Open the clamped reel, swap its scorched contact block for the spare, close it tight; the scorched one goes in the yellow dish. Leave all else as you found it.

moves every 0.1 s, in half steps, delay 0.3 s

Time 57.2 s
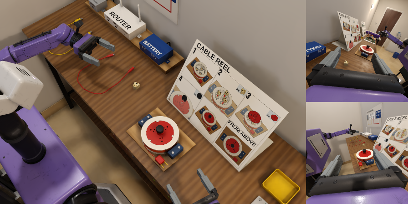C557 R511724326457507590590500543094e468738228 L444730458584507446447489416094e325729446

hold
B500500506
B500500521
L499500502 B500500540
R499500504 L496500502 B500500554
B500500559
L497500500 B500500554
B500500541
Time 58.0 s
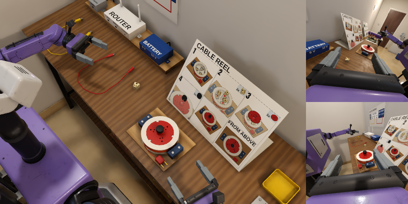C557 R511724334451507587587500549094e474738232 L434730461588507453453489412094e319729442

B500500522
R500500497 L503500500
R501500496 L504500498
hold
hold
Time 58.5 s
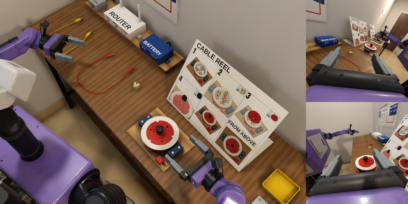C557 R509724352438507578579500562094e490738246 L414731466594507466467489406094e301729427

hold
R497494519499504520500
R494490540497508540496
R491486559496512560500
R495486567495514570500
R501490567494516571500
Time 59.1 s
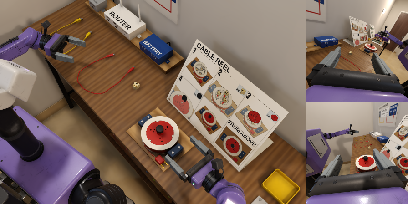C557 R510723351439506579579502561094e489738246 L415731465594507466466489406094e302729428

R504492562492516567496
R511496557490516563500
R514498554489516562500
R516502551487516558500
R518504550487516555496
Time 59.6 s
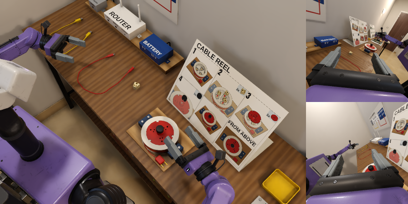C557 R509721364449484584575539553086e492737247 L415731465594507466466489406094e302729428

R519504548487516552500
R521504550487516552500
R521504550485516551500
R522504548484516549497
R522506548482516551500
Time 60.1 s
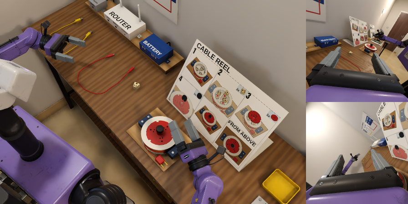C557 R512721375467474591558570542082e495735249 L415731465594507466466489406094e302729428

R522506548481516552500
R521508550478516553500
R521506552474516554495
R517508554471516557500
R512510556467516559497
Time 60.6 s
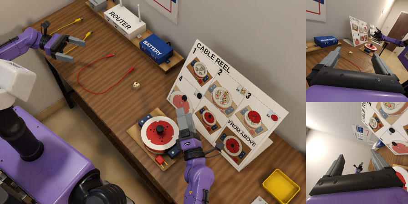C557 R516722385486476596533590528079e499734252 L415731465594507466466489406094e302729428

R507512553460516561500
R499514550455516561497
R490518545450518560500
R479522537446518559497
R471526525443516554500
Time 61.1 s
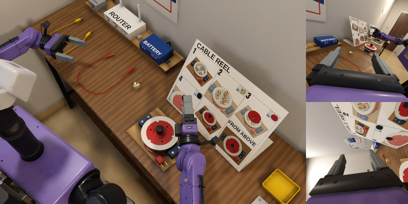C557 R520724395502494600496600507071e507729257 L415731465594507466466489406094e302729428

R464530514441516550497
R463532503438516544500
R461534493436518540500
R462534483435520536500
R463534476434522533495
